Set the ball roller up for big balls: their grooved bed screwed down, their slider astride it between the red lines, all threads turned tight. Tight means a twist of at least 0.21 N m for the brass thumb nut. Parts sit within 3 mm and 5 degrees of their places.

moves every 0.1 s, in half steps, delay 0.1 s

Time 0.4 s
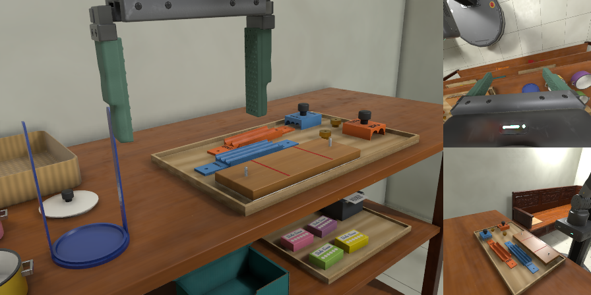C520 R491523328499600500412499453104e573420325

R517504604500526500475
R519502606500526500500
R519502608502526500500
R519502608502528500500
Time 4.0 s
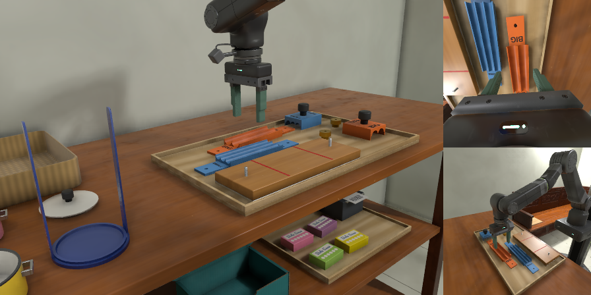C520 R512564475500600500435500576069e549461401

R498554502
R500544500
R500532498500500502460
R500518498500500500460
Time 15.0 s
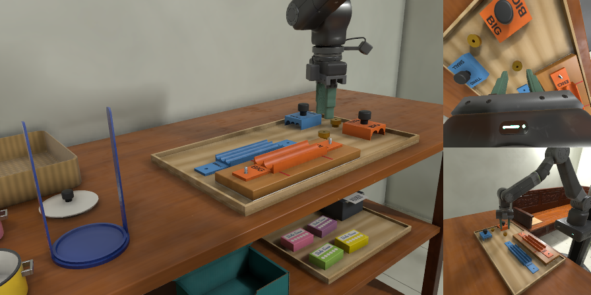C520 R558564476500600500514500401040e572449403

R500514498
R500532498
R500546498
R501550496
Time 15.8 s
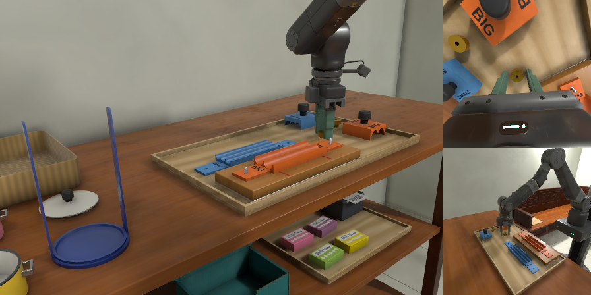C520 R558577476500600500514500401040e569456408

hold
hold
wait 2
R499474496500496500500
R493450491500488500500
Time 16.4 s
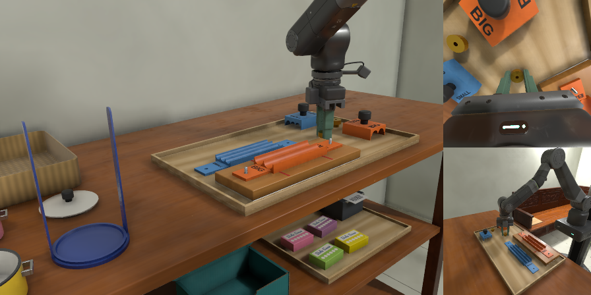C520 R558577476500600500514500401027e569456408

R478436471500468500500
R461438450500448500500
R447452432500432500500
R438472422500422500500
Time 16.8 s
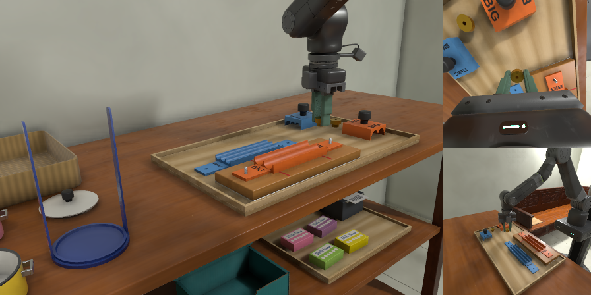C520 R554565470500600500536500407027e569448400

R433488418500418500500
R433496416500418500500
R433498416500418500500
R433498418500418500500
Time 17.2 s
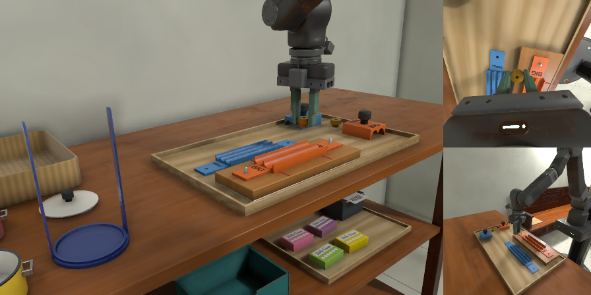C520 R540562453500600500583500444027e563441388

R435498418500418500500
R435498418500418502500
R435498418498418502500
R435498418500418500500
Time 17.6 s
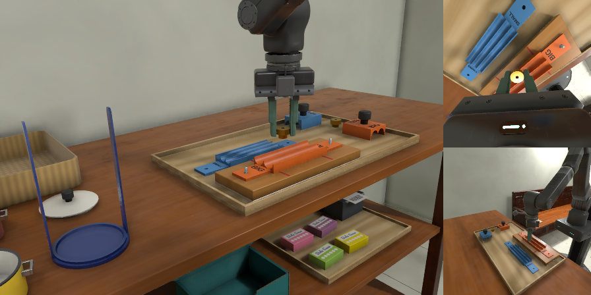C520 R525562435500600501600500502027e557438378

R435498420500420500500
R438498422500426500500
R452500439498444500500
R468498457498464502500
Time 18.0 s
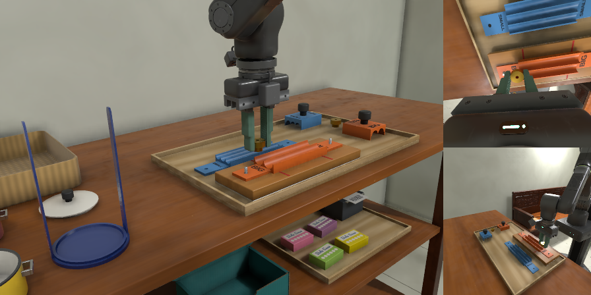C520 R511562418500600501581499558027e551436368

R485498478500484502500
R497498492
hold
hold
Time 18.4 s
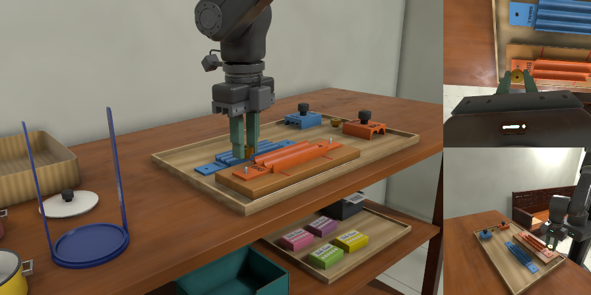C520 R506562412500600500570500571027e550436365

hold
hold
R502498500
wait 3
R504508501
R504520501
R502522500
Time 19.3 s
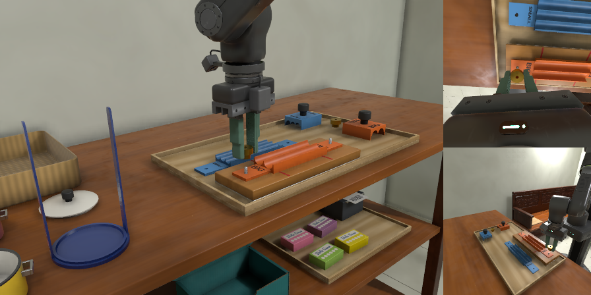C520 R506563412500600500571500571027e549436365

R502516500
R502514498
R502514498
R502510498
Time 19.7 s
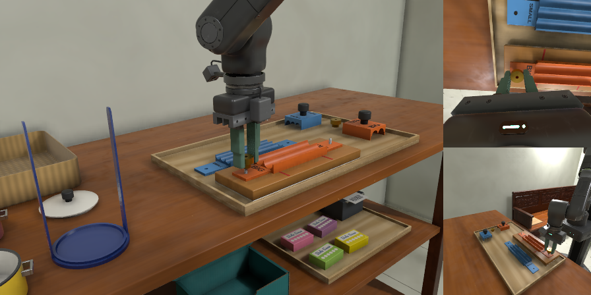C520 R507567412500600500571500571027e547438367

R502506500500508500500
R502500500500546500500
R502500500500588500500
R502500500500608500500
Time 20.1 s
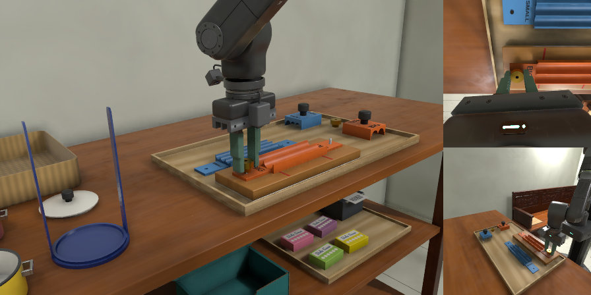C520 R506569412500600500580500560027e546439367

R502500500500612502500
R502500500500612502500
R504500501500612500500
R504500501500612500500
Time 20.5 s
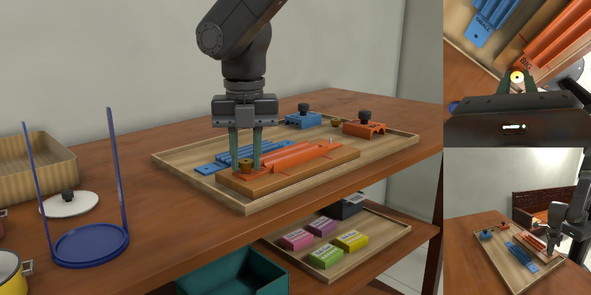C520 R506569412500600500598500483027e546439367

R504500501500612502500
R504500501500612502500
R504500501500612500500
R504500501500612500500
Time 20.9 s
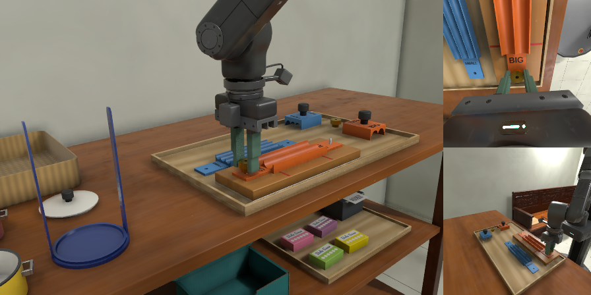C520 R506569412500600500553500415027e546439367

R504500499500612500500
R504500499500614500500
R504500499500614500500
R504500499500612500500
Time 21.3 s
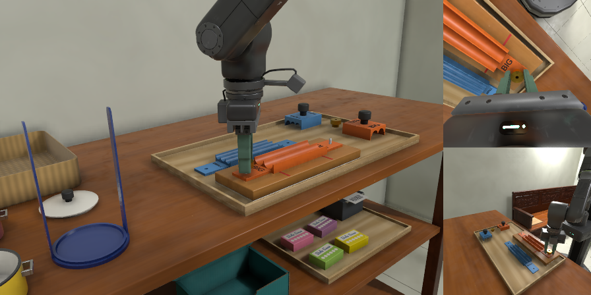C520 R506569412500600500472500404027e546439367

R504500499500612502500
R504500499500612502500
R504500499498612500500
R504500499498612500500
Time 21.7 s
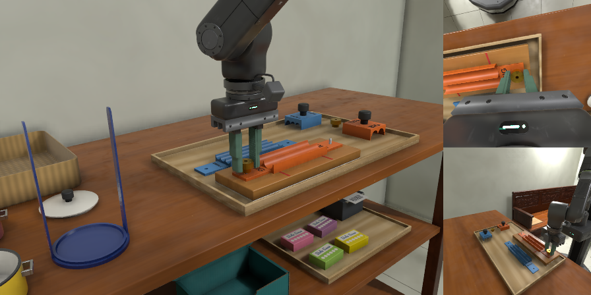C520 R506569412500600501410500457027e546439367

R504500499500612502500
R504500499500612502500
R504500499500612500500
R502500498500612500500
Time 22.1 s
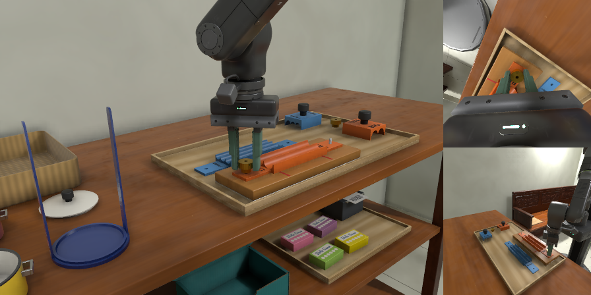C520 R506569412500600500408500538027e546439367

R502500498500610502500
R502500498500610502500
R502500498500612500500
R502500498500612500500
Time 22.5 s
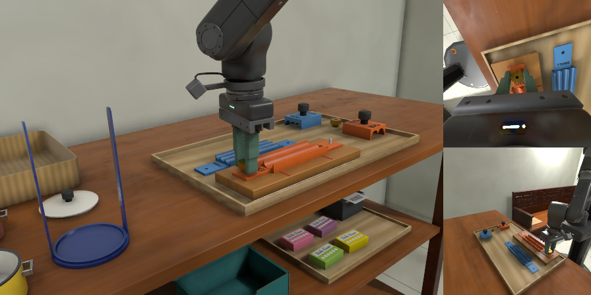C520 R506569412500600500466500594027e546439367

R502500498500604500500
R502500498500566500500
R502500498500524500500
hold
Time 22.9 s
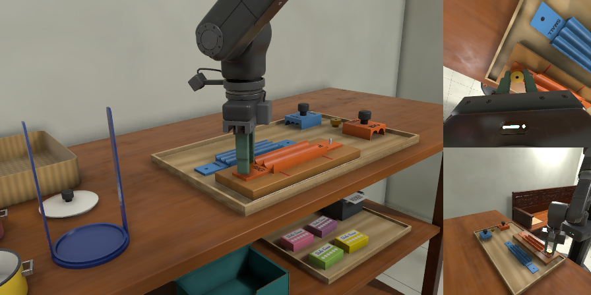C520 R506569412500600500534500594027e546439367

hold
R502500498500500500510
R502500498500500500508
hold
R502500498500492500500
R502500498500454500500
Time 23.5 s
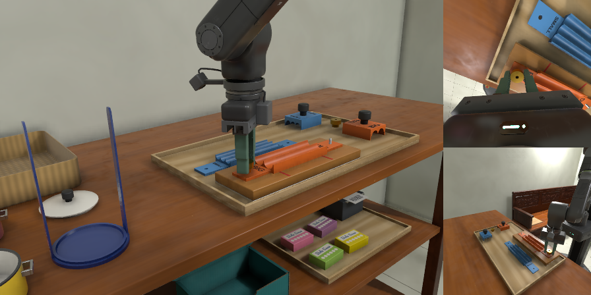C520 R507569412500600500535500594037e546439367

R502498500500412500500
R502498500500392500500
R502498500500388500500
R502498500500388500500
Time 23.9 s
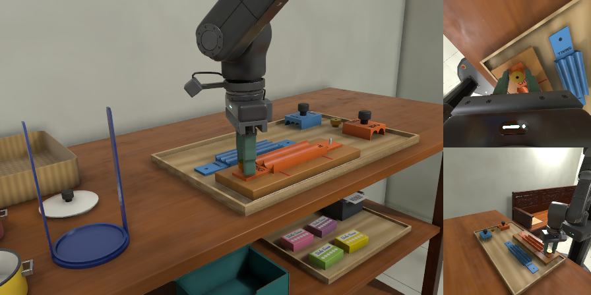C520 R507569412500600500472500596035e546439367

R502498500500388500500
R502498498500388500500
R502498498500388500500
R502498498500388500500
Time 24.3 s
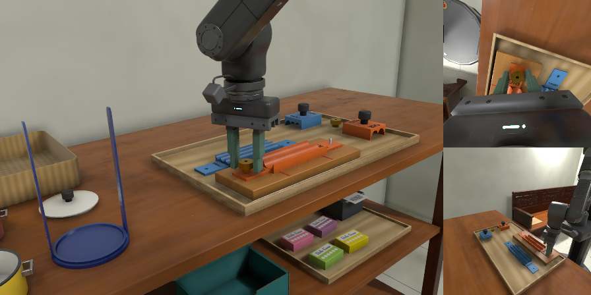C520 R507569412500600500410500543035e546439367

R502498500500388500500
R502498500500388500500
R502498500500390500500
R502498498500390500500
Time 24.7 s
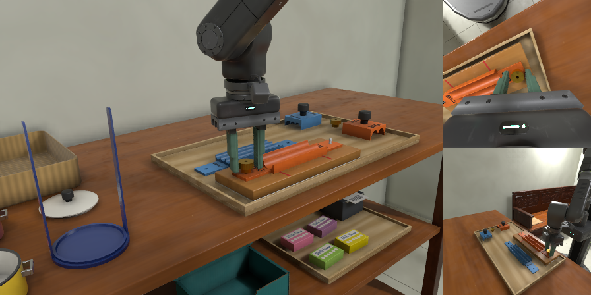C520 R507569413500600500408500462035e546439367

R502498498500388500500
R502498498500388500500
R500498498500388500500
R500498500500388500500
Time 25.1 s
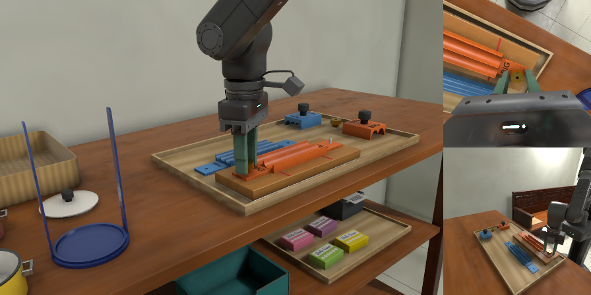C520 R507569412500600500466500406035e546439367

R502498500502388500500
R502498500502388500500
R502498498500388500500
R502498498500390500500
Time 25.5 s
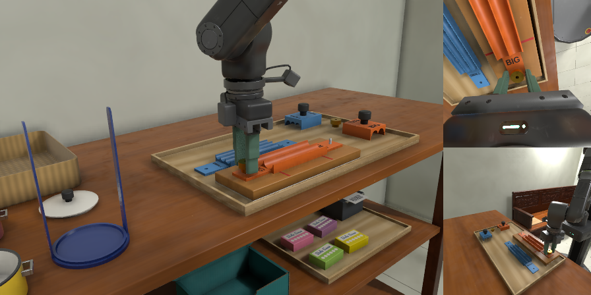C520 R506569412500600500548500412035e546439367

R502498498500390500500
R502498498500388500500
R502498500500388500500
R502498500500388500500
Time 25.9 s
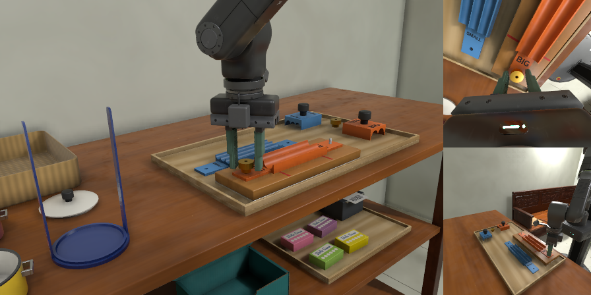C520 R507569412500600500597500476035e546439367

R502498498500388500500
R502498498500388502500
R502498500500396502465
R502498500502436500500
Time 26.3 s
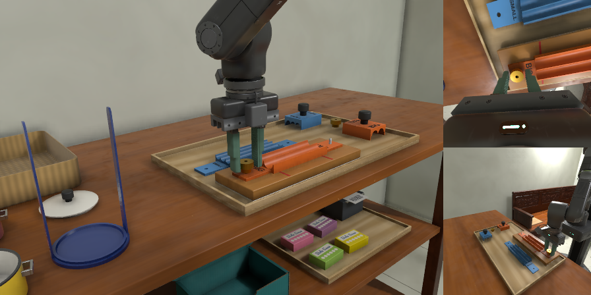C520 R507569412500600500583500556035e546439367

R502498498502476500500
hold
hold
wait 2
R502498498500548500500
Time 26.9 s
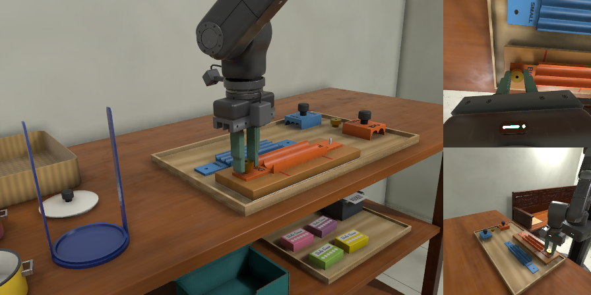C520 R506569412500600500570500571027e546439367

R502498498498594500500
R502498498498610500500
R502498498500612500500
R502498498500612500500
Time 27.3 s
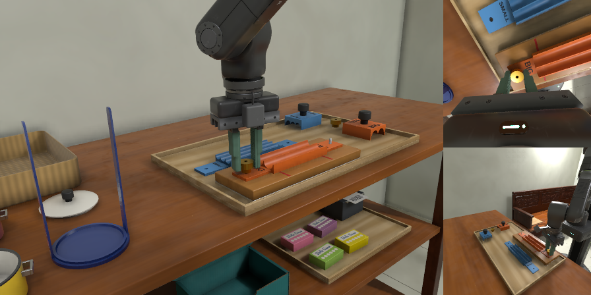C520 R506569412500600500597500524027e546439367

R502498498500612502500
R502498498500612502500
R502498498500612500500
R502498498500612500500
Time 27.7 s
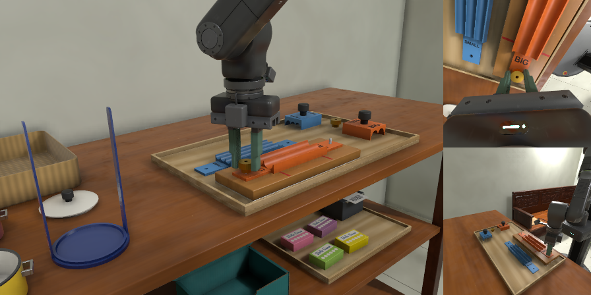C520 R506569412500600500583500444027e546439367

R502498498500612502500
R502498498500612502500
R502498500500612500500
R502498500500610500500
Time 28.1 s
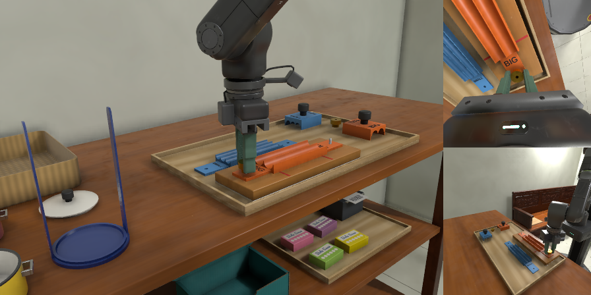C520 R506569412500600500513500401027e546439367

R502498500500610500500
R502498500500612500500
R502498498500612502500
R502498500500612502500
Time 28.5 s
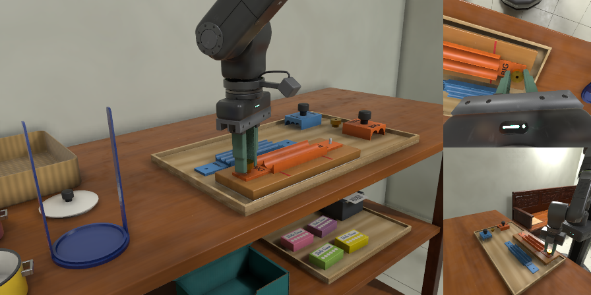C520 R506569412500600500436500423027e546439367

R502498500500612502500
R502498500500612502500
R502498500500612502500
R502498500500612502500
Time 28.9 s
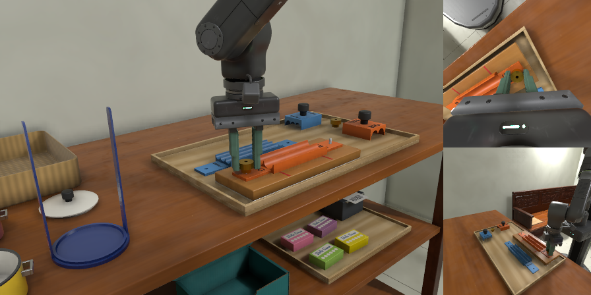C520 R506569412500600500400500496027e546439367

R502498500500612502500
R502498500500612502500
R502498500500612500500
R502498500500612500500
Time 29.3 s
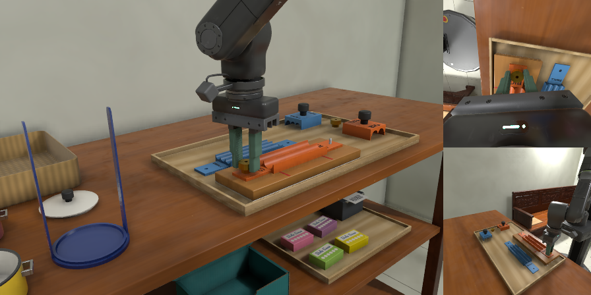C520 R506569412500600500431500572027e546439367

R504498501500612500500
R504498501500612500500
R504498499500604500510
R502498498500564500508
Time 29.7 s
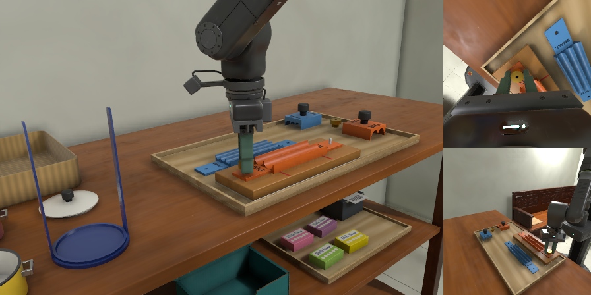C520 R506569412500600500507500600027e546439367

R502498498500522500500
hold
R504498501500492500500
R502498500500454500500
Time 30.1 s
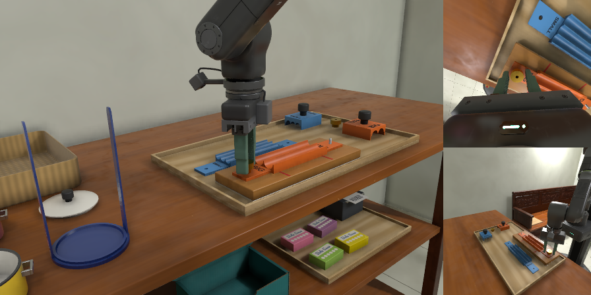C520 R506569412500600500535500594035e546439367

R502498498500412500500
R502498498500392500500
R502498498500390502500
R502500500500388502500
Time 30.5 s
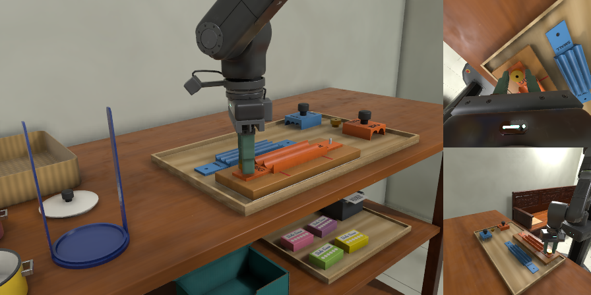C520 R507569412500600500482500598035e546439367

R502500500502388500500
R502498498502388500500
R502498498500388500500
R502498498500388500500
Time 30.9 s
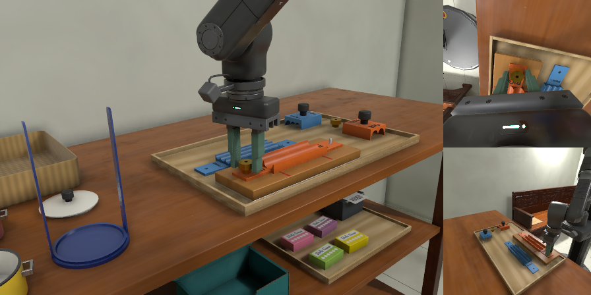C520 R507569412500600500415499552035e546439367

R502500498500390500500
R502498498500390500500
R502498500500388500500
R502498500502388500500
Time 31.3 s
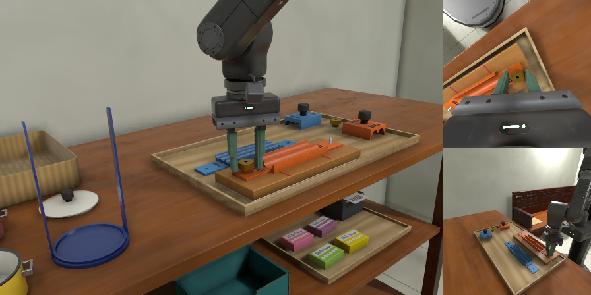C520 R507569412500600500404500472035e546439367

R502498498502388500500
R502498498500388500500
R502498500500388500500
R502500500500390500500
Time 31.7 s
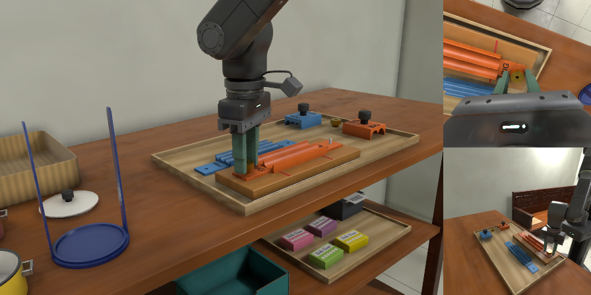C520 R507569412499600500457500410035e546439367

R502498498502390500500
R502498498502388500500
R502498498500388500500
R502498498500388500500
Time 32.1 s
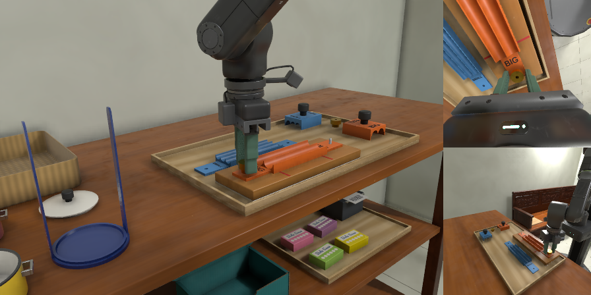C520 R507569412500600500538500408035e546439367

R502498500502388500500
R502498500502388500500
R500500498500388500500
R500500498500388500500
